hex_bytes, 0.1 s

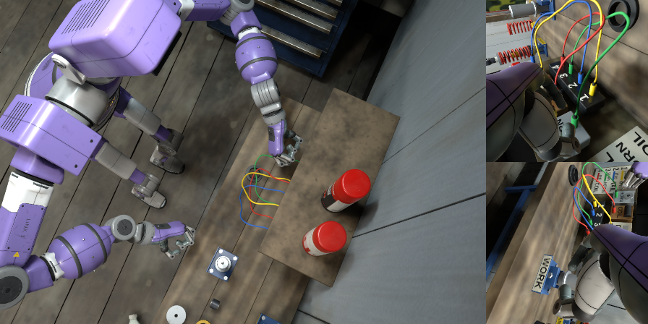R -128 1222 81, 43 67 -60, 76 8 64, 13, tips 18 27 107, 17 67 108, 6 44 74, -10 40 66. L 205 1167 362, 81 52 -26, 44 -24 87, 13, tips 17 -27 106, 17 -67 108, 6 -43 74, -10 -40 66. Base. Camera 1320, 3 96 28, 100 -3 0

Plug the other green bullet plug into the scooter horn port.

800800800800800800DD28008008008008008008008008008008008008A888B79C7C683E7A1DBA800800800800800800800800800800800800800800800
